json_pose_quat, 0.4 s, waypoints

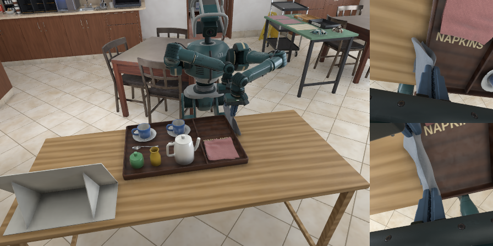R 363 58 150, 12 0 -99, 4 -100 1, 2. L 471 66 149, -12 -6 -99, 4 -100 6, 3. Base. Camera 1583 -268 863, -83 5 -56, 9 100 -4
{"right": {"position": [0.363, 0.058, 0.150], "rotation": [0.002, 0.998, 0.020, 0.059], "gripper": 0.002}, "left": {"position": [0.471, 0.066, 0.149], "rotation": [0.031, 0.997, 0.017, -0.061], "gripper": 0.003}, "base": [0.000, 0.000, 0.000]}

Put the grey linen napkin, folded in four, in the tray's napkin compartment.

{"right": {"position": [0.370, -0.053, 0.078], "rotation": [-0.115, 0.992, 0.012, 0.058], "gripper": 0.004}, "left": {"position": [0.475, -0.043, 0.076], "rotation": [-0.061, 0.996, 0.022, -0.064], "gripper": 0.004}}
